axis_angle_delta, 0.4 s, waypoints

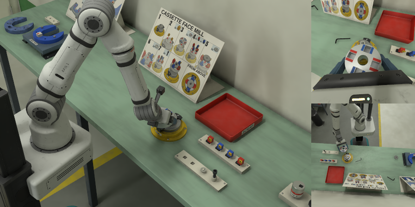R 401 -243 129, 65 19 -73, 28 -96 0, 96. Camera -615 -1026 1255, 60 48 -64, 63 -78 1

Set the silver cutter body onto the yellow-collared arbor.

position: 3.9 1.2 -0.1; rotation: 0.14 -0.99 0.06 0.1; gripper: 8.6
